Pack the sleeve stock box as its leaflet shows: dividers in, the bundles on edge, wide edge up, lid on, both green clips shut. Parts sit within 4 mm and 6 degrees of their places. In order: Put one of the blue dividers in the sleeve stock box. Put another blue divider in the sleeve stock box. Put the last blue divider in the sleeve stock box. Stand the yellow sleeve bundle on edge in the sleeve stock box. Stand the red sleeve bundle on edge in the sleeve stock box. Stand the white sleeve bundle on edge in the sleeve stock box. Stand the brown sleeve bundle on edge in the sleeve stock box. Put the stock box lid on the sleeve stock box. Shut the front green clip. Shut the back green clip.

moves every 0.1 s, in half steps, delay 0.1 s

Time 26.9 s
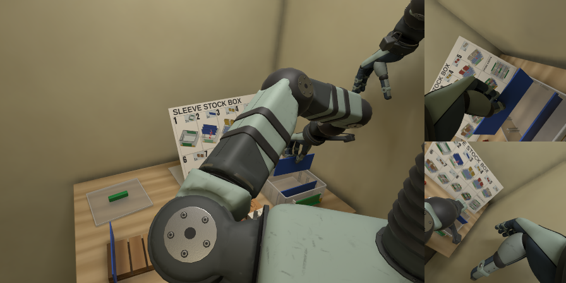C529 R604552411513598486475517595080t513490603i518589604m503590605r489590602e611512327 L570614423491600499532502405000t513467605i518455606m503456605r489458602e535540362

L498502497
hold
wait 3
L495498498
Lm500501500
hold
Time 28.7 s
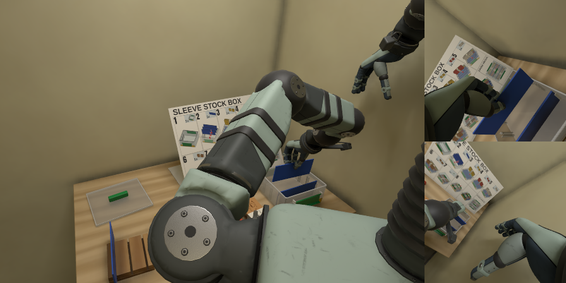C529 R604552411513598486475517595080t513490603i518589604m503590605r489590602e611512327 L570619424495600503528505404000t513467605i518455606m503456605r489458602e531541365

L493502495
hold
hold
hold
L496498498
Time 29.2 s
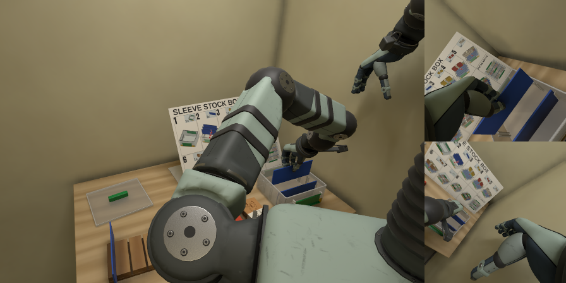C529 R604552411513598486475517595080t513490603i518589604m503590605r489590602e611512327 L569621423500600506528505404000t513467605i518455606m503456605r489458602e528540366

hold
hold
hold
L501502497502498499500
L501508497
L500518496
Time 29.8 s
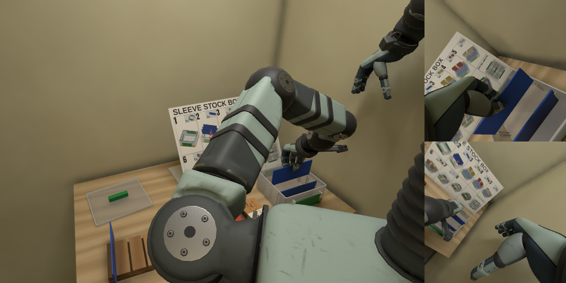C529 R604552411513598486475517595080t513490603i518589604m503590605r489590602e611512327 L569621423501600506529506405000t513467605i518455606m503456605r489458602e528540366

L498528497
L498542497
L499550498
L499546498
L499534498
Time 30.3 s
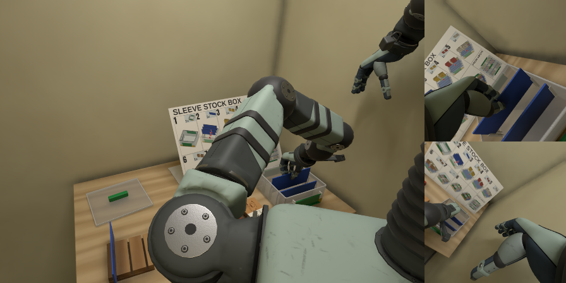C529 R604552411513598486475517595080t513490603i518589604m503590605r489590602e611512327 L569631423501600506529506405000t513467605i518455606m503456605r489458602e530547368

L496520498
L498512497
L499504498
hold
hold
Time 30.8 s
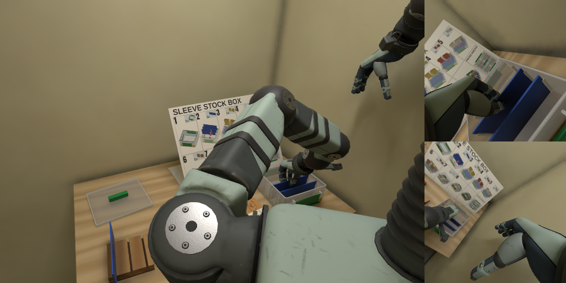C529 R604552411513598486475517595080t513490603i518589604m503590605r489590602e611512327 L569636422501600506529506405000t513467605i518455606m503456605r489458602e531549368

Lt499493497i499504498
L499496498t500498499i500502499m500501500r500501500
L499498498t500501500i500499500m500499500r500499500
hold
Li500499500m500498500r500498500
L497494499t500501500i500499500m500498500
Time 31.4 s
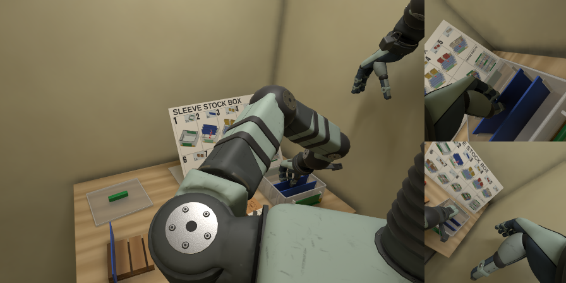C529 R604552411513598486475517595080t513490603i518589604m503590605r489590602e611512327 L569636423501600506529506405002t513469605i518454606m503455605r489457602e531549368

L499484498t500503500i500497500m500496500r500497500
L498472497t500506500i500493500m500493500r500493499
L498452497t500509500i500491500m500491500r500489500
L491440496500502500500t500510500i500489500m500489500r500486500
L463444491500514488500e411460518
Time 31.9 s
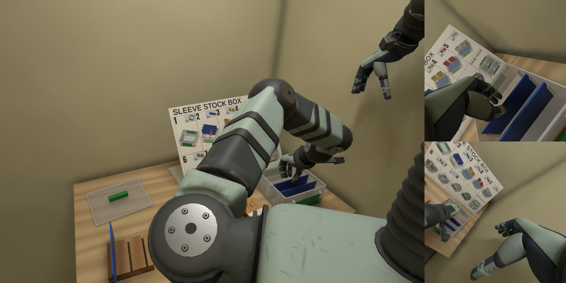C529 R604552411513598486475517595080t513490603i518589604m503590605r489590602e611512327 L568627422501600506529506404020t513477605i518444606m503445605r489446602e529543367

L433458483501526474500e340460531
L403470475502532467500i500499500e298466520
L390480464501532465500
L385488455500532468500
L386492452501530469500
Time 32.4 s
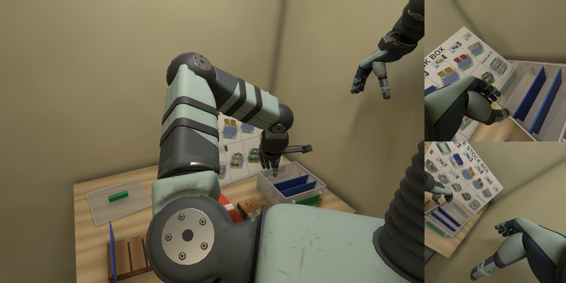C529 R603552411513598486475517595080t513490603i518589604m503590605r489590602e611512327 L549620417525597504507502400028t513481605i518440606m503440605r489440602e491535371

L386496450501530474500
L383498447500530479500
L383498444501532486500
L380498439503534489500
L384498437505534493500
